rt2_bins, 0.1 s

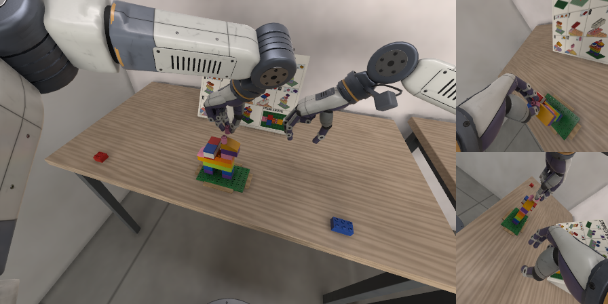R 500 -220 921, 0 0 -100, 34 94 0, 51, tips 15 14 124, 24 79 125, 6 79 125, -10 40 66, -21 39 60. L 517 -14 949, 0 0 -100, -68 -73 0, 8, tips 15 -32 124, 24 -54 125, 6 -56 126, -10 -43 56, -22 -42 51. Base. Head -2 46. Camera 131 -2 1246, 70 -2 -71, -3 -100 0

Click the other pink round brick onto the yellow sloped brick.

0 128 128 128 128 128 128 120 128 128 128 128 128 128 128 128 128 128 128 128 128 128 128 128 128 126 128 128 128 255 128 128 128 128 128 128 128 128 128 128 128 128 128 128 128 128 128 128 128 128
